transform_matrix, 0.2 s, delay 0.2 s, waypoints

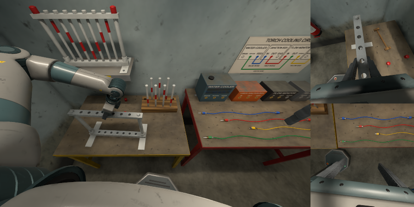R 411 -537 481, 0 0 -100, 0 -100 0, 128. L 442 367 298, -5 52 -85, 100 9 0, 36. Base. Camera 132 11 827, 64 10 -76, 15 -99 0
right matrix: 1.000 0.000 -0.002 0.411 0.000 -1.000 0.001 -0.537 -0.002 -0.001 -1.000 0.481; gripper: 0.128
left matrix: -0.081 0.996 -0.049 0.442 0.846 0.094 0.524 0.367 0.527 0.001 -0.850 0.298; gripper: 0.036
base: 0.000 0.000 0.000

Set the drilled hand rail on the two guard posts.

right matrix: 1.000 0.000 0.000 0.411 0.000 -1.000 0.000 -0.537 0.000 0.000 -1.000 0.481
left matrix: -0.084 0.995 -0.055 0.441 0.848 0.100 0.521 0.367 0.524 -0.003 -0.852 0.287; gripper: 0.000
